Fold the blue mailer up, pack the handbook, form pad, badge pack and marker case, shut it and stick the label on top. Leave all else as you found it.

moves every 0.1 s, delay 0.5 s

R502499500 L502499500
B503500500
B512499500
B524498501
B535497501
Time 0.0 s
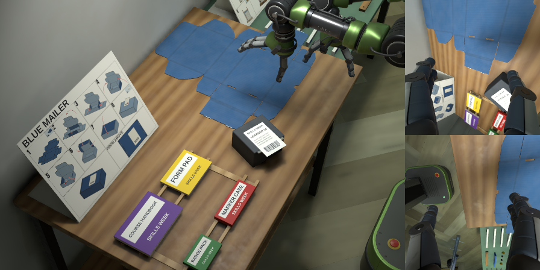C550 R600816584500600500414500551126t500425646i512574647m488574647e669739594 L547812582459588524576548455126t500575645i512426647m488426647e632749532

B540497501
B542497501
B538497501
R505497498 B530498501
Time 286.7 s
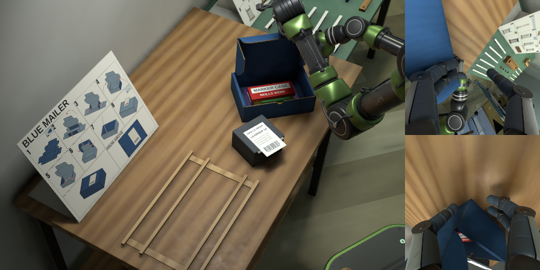C550 R590854618463593492585530456053t500464646i512534646m488535647e688793555 L566798616510589545495455589052t500535646i512466646m488466646e601793508

L507521465500497500500i500495501
L507525466500497500500i500493501m500497500
L507527467500496500500
L506529469500496500500i500492502
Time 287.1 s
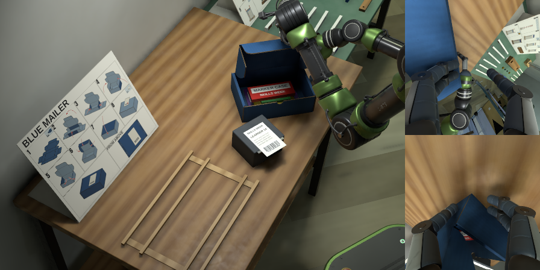C550 R588854615463593492584530455053t500464646i512534646m488535647e687793554 L568800607509589545493455589050t500535646i512469646m488467647e605797500

L506529470500496500500i500493502
L506530471500495500500i500494501
L506529473500495500500m500501500
L505518477
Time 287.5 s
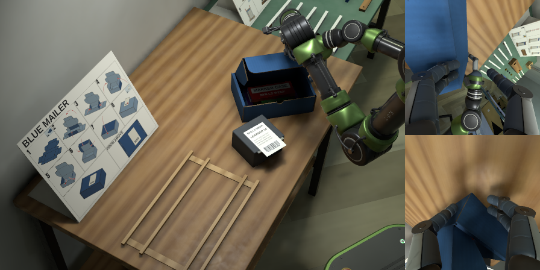C550 R588854614463593492584530455053t500464646i512534646m488535647e687793554 L569805597507589545491455589051t500535646i512468646m488466646e609800492

L505506481500499500500i500497500
L504495485500501500500i500499500
L504492488
L502498491i500501500
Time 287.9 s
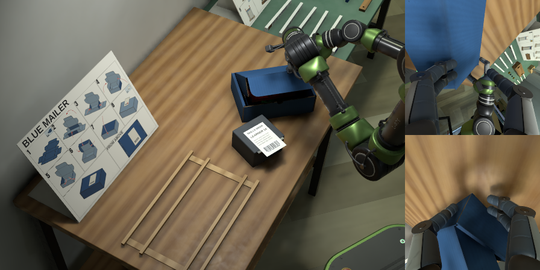C550 R588854615463593492584530455053t500464646i512534646m488535647e687793554 L571814588505589545486456589054t500535646i512464647m488465646e615803482

L502508493500499500500i500501500
L501516495500498500500i500501500
L501521498500497500500i500501500
L500521502
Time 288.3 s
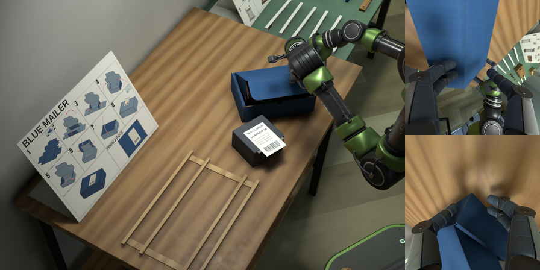C550 R588854614463593492584530455053t500464646i512534646m488535647e687793554 L572817582504589546485456588054t500535646i512463647m488465646e619803475

L499521506i500501500
L499519509
L498516511i500502500
L499510509
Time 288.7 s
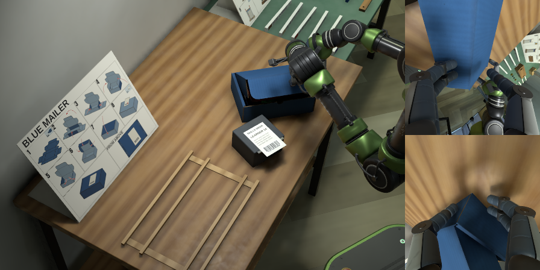C550 R588854615463593492584530455053t500464646i512534646m488535647e687793554 L572820580504589545484456588053t500535646i512464647m488465646e621803473

Li500503500
Rt500501500 Li500504500
L501501501i500505500
hold
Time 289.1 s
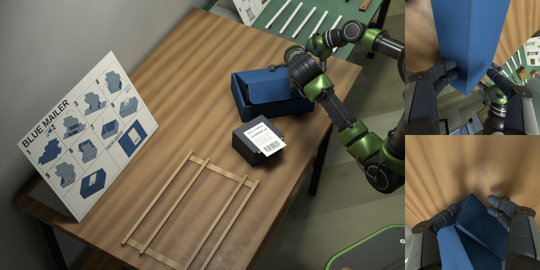C550 R588854614463593492584530455053t500464646i512534646m488535647e687793554 L572825582504589545483456588054t500535646i512463647m488465646e621803472

Li500506500
hold
Li500506500
hold
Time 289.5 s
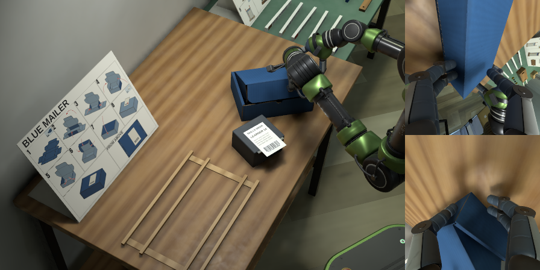C550 R588854615463593492584530455053t500464646i512534646m488535647e687793554 L571827584503589545483456588054t500535646i512463647m488465646e621803474

R501500498t500502500 L501500502i500507500m500501501
R501500497 L501500503
L500500504501500500500
L500500505i500506499m500501500
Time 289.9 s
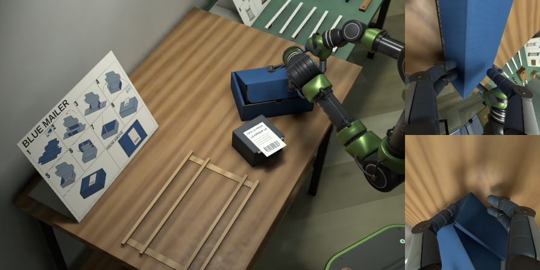C550 R588854615463593492584530455053t500464646i512534646m488535647e687793554 L571827584503589545483456588054t500535646i512464647m488465646e621803474

R501500497 L500500505i500506499
L500500505
Rt500503499 L500500505
hold
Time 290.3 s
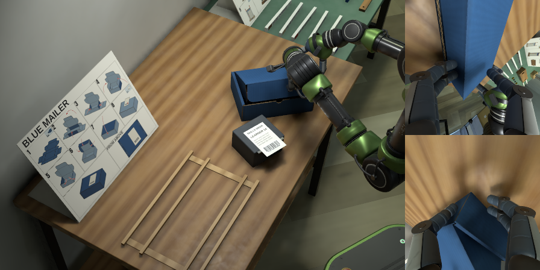C550 R588854615463593492584530455053t500464646i512534646m488535647e687793554 L571827584503589545483456588053t500535646i512465647m488465647e621803474

hold
L501500502i500506500
Rt500504500
Lm500502500
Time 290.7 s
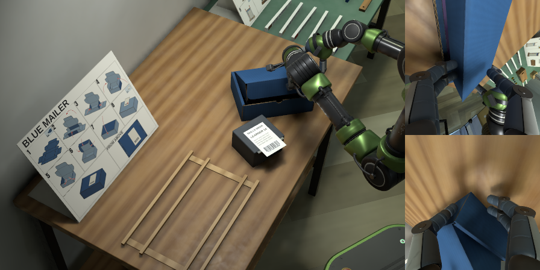C550 R589854615463593493584530455054t500463646i512534646m488535647e687793553 L571827585504589545483456588052t500535646i512466646m488465647e620803475

hold
L501502501i500506501m500503499
Rt500504500 L500506499501502500500
L499511496501503500500
Rt500505500 L500515494
Rt500505499 L501516493499502498500i500506500
L502515493496502496500
Rt500504499 L501512494494502494500
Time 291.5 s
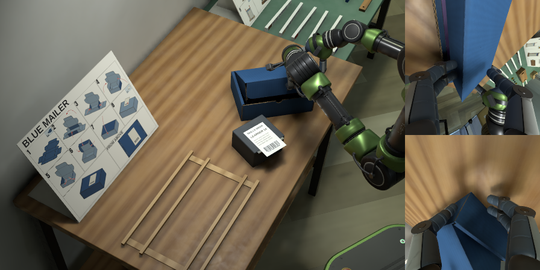C550 R588854615463593493584530455054t500464646i512534646m488535647e687793553 L571827585503589545483456588053t500535646i512465646m488465647e620803475

L501509496492502493500i500504500m500500501
L500506498491502493500m500499501
Rt500502500 L500504499491502492500i500503500
L500504499490503492500m500499500
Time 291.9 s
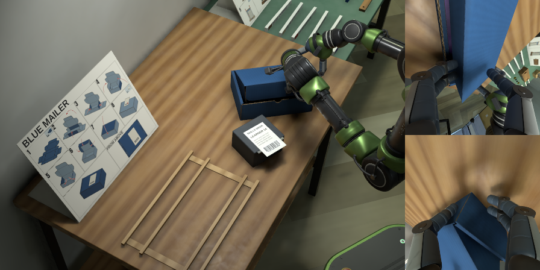C550 R588854615463593493584530455052t500465646i512534646m488535647e687793553 L571831584505590544485457589051t500535646i512467647m488467646e620803474

L500503499490503492500i500502500
L501503499490503492500
Rt500502500 L501503498490502493500
L501505497489501494500i500501499
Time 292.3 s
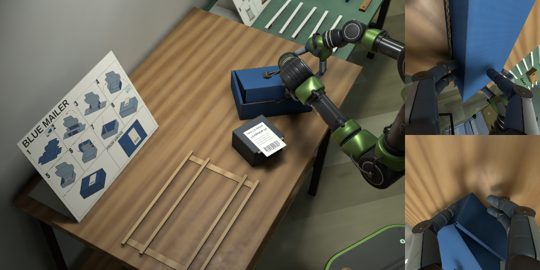C550 R588854615463593493584530455051t500466645i512534646m488535647e687793553 L571835582512592536484466593051t500535646i512468647m488466647e617803478

Rt500501500 L501505496488501495500i500500499
L501505496487500496500
L501505496487500497500i500498500
L502505496487500498500
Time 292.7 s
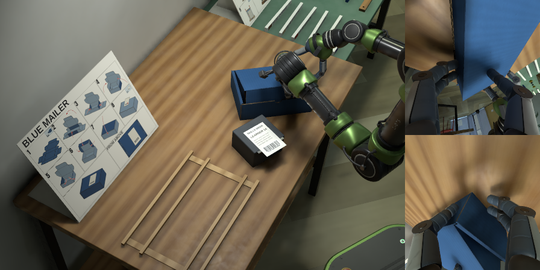C550 R588854614463593492584530455052t500466645i512534646m488535647e687793553 L571836582521594526484477596052t500536646i512468647m488466647e613802483

R501499499t500499500 L502505496487500498500i500498500
L502505496487500498500t500498499
L501506497487500498500
L501507498488500498500
